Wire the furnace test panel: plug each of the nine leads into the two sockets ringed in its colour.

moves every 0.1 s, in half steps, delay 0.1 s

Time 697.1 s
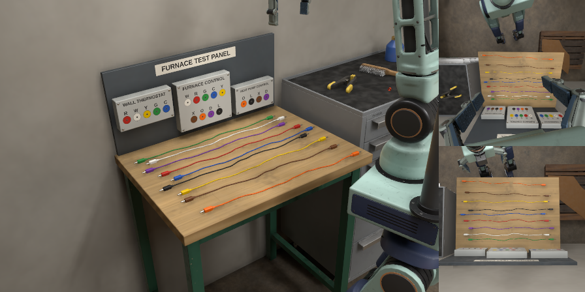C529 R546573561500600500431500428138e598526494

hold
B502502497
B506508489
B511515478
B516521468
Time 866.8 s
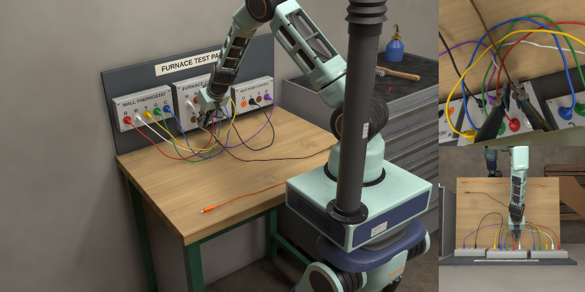C529 R476673613471582549414500449011e526553525

R487500522
R489500519
R491502515
R492502514
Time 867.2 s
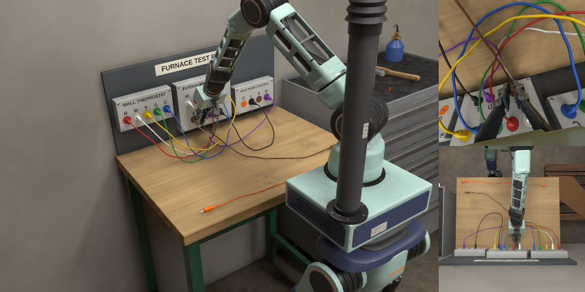C529 R473673617471582549414500449011e524556526

R493500512
hold
hold
hold
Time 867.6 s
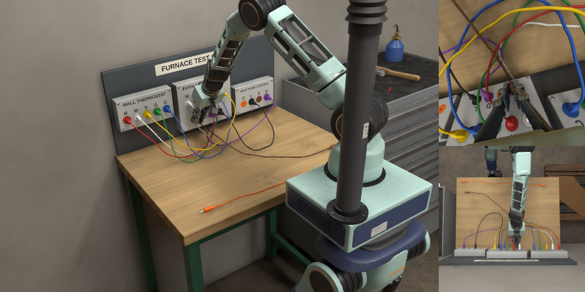C529 R472673619471582549414500449011e523557526

R494500510
R490500517502500501500
R487500522503500502500
R486500524
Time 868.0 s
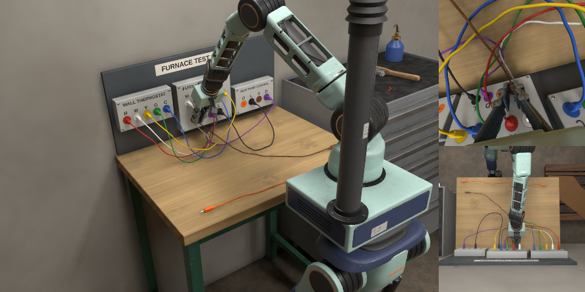C529 R472673620471582549414500449011e523558527

R487500522504500500500
hold
hold
R496500507
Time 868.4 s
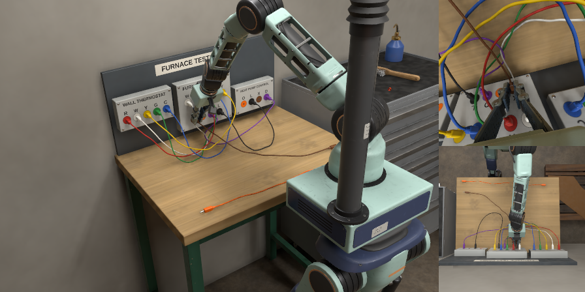C529 R471673621471582549414500449011e521559527

R501500498502500501500
R502500497500500500500
hold
hold
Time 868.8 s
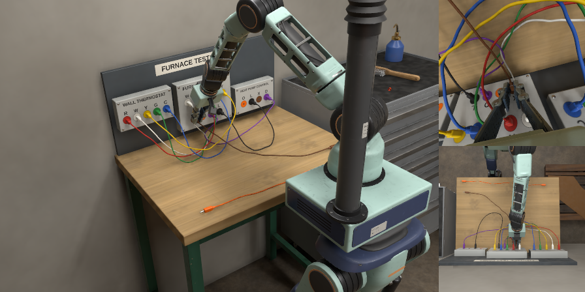C529 R471673621471582550414500449011e522558527

R502500497500500500510
hold
hold
hold
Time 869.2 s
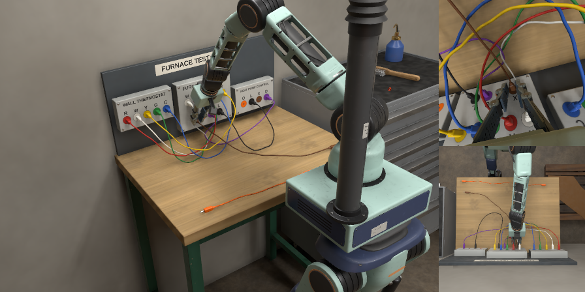C529 R471673620471582550414500449021e522558526

R507490492
R517470475
R523444462e519454453
R524420461e520446435
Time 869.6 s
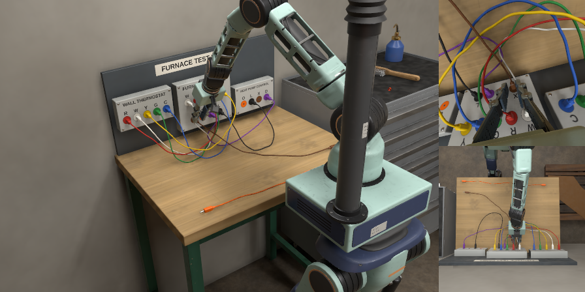C529 R474666615471582550414500449021e525551521

R524408463498506499500
R530406469498516499500
R549430473500526500500
R574466477500534500500
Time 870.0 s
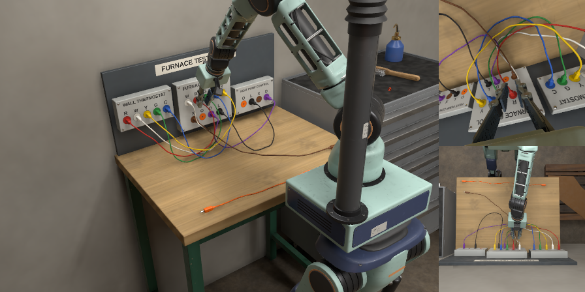C529 R482648608476582553409500459021e527542504

R591498480498538499500
R592512483499538497500
R588516485501538498500
R583518486501538498500
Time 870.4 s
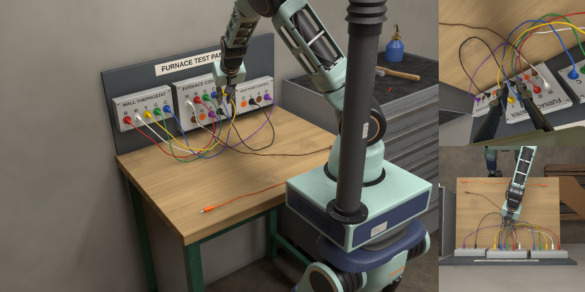C529 R502649604491582557401500485021e525542493

R583520486498538499500
R583522486498538499500
R580522487501538498500
R577522488501538498500
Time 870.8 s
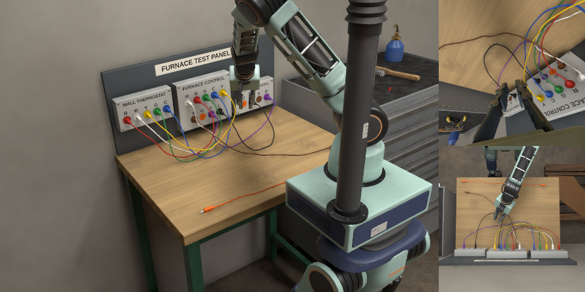C529 R520653601507582557401499514021e518546488

R575522487499538497500e454540487
R578522486498538499500e454542491
R577522488500536500500e461540500
R577522488501536498500e465540507
